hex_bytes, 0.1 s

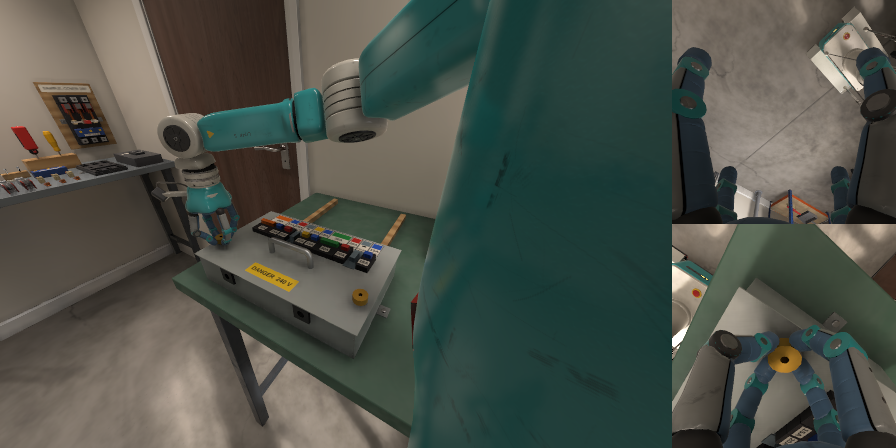R -257 275 417, 0 100 0, 62 0 79, 18, tips 0 -15 122, 15 0 123, 0 17 123, -16 0 123. L -470 -83 -70, 0 100 0, 50 0 87, 126, tips 0 73 123, 73 0 123, 0 -73 123, -73 0 123. Base. Head -60 30. Camera 365, 0 50 87, 100 0 0

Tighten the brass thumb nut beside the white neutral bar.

8008067FB7F67FDACAFA480080D7F37EC8007ED8007ED7ED80E8007EC800800800800800800000800800800800800800800800800800800800800800800800800
